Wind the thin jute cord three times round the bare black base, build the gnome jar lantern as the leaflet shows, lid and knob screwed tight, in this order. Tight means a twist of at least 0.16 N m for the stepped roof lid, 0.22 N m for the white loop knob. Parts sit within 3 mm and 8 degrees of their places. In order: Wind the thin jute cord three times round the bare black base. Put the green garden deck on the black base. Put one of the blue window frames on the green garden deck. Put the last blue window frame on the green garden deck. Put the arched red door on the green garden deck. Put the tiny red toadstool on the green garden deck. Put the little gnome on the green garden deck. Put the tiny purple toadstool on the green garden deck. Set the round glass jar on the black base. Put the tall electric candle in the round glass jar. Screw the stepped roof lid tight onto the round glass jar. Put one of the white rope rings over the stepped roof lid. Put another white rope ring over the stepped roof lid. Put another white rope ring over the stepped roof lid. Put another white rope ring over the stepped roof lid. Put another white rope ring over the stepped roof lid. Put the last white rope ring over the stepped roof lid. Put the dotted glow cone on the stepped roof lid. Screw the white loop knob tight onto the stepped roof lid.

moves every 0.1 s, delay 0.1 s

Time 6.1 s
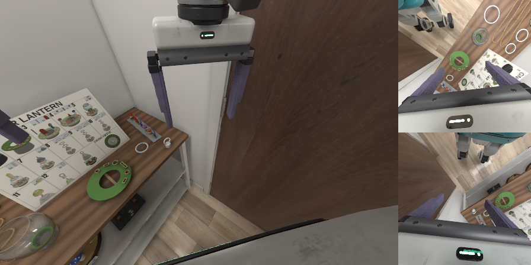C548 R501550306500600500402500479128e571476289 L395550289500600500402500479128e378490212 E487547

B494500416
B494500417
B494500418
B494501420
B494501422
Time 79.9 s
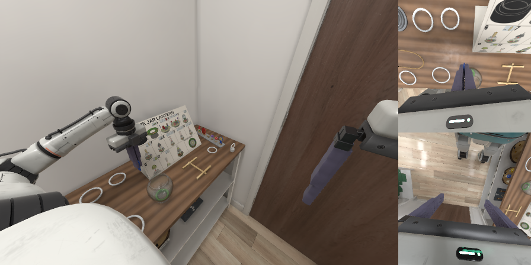C532 R561555272500600500424500565128e589482202 L434606353500600500552500585003e386563300 E540532

B426500501
B426500501
B426500501
B426500501
B427500501
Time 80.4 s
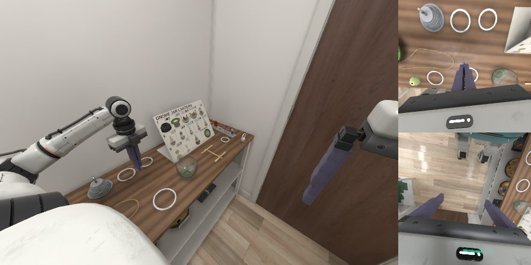C532 R561555272500600500424500565128e589482202 L434606353500600500552500585003e387563300 E540532

B429500501
B431499500
B432500500
B434500501
B436500501
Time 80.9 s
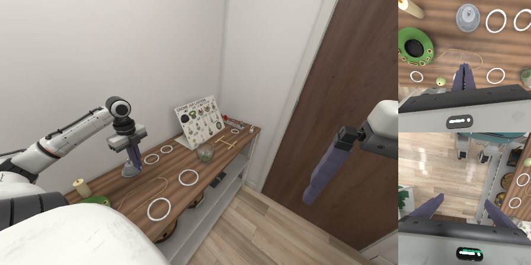C532 R561555272500600500424500565128e589482202 L434606353500600500552500585003e386563300 E540532

B439500501
B442500501
B445500501
B448500500
B452500500
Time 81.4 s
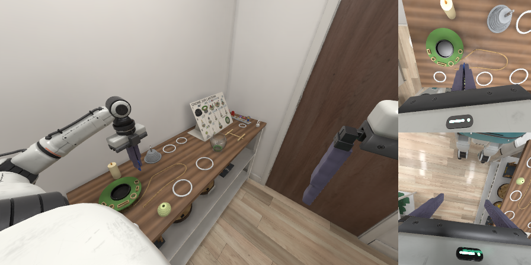C532 R561555272500600500424500565128e589482202 L434606353500600500552500585003e387563300 E540532

B456500500
B459500501
B463500501
B467500500
B472500500
